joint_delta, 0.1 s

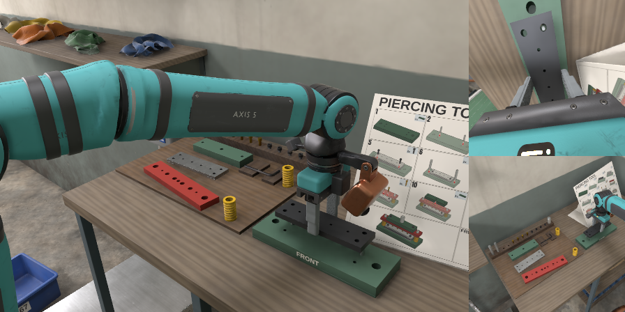R joints 33 2 104 0 74 75, 575 -336 77, 0 0 -100, 95 -32 0, 56. Base. Camera -111 -486 572, 81 39 -45, 40 -91 -6

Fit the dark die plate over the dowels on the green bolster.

R500503512500485500490 B500500500
